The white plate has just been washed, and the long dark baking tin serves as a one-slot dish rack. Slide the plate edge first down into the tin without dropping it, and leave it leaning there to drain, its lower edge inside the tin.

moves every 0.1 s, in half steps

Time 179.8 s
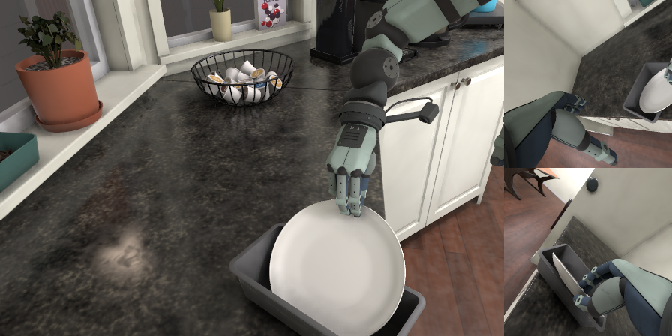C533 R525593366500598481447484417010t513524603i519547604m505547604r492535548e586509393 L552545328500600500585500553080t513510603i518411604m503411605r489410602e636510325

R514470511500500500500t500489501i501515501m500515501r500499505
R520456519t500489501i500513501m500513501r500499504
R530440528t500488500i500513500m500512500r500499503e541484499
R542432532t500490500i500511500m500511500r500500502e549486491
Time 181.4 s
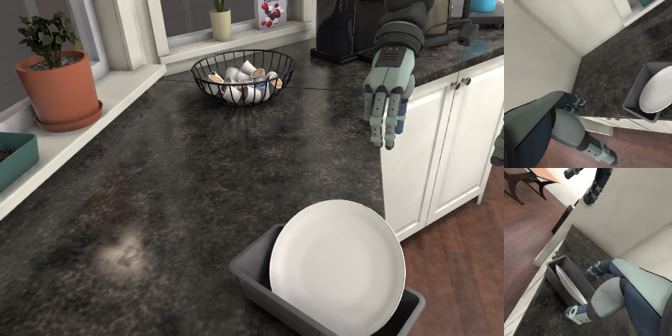C533 R539570377500598481447484417057t513504605i520574605m505574605r492534555e606502397 L552545329500600500585500553080t513510603i518411604m503411605r489410602e636510325

hold
hold
hold
hold
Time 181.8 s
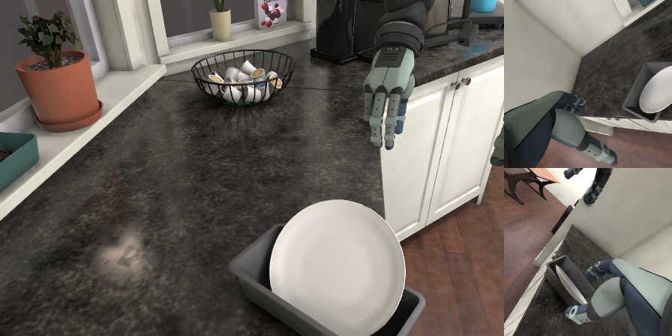C533 R539570377500598481447484417057t513504605i520574605m505574605r492534555e606502397 L552545328500600500585500553080t513510603i518411604m503411605r489410602e636510325

done
